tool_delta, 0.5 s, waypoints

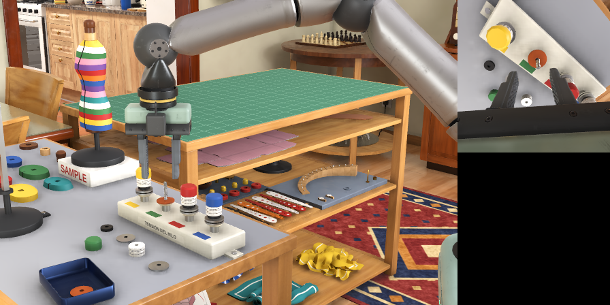R -124 358 1083, 0 100 0, 100 0 -2, 43. Base. Camera 465, 0 29 96, 100 0 0

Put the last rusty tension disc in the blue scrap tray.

R507507547499500500500 B500500500
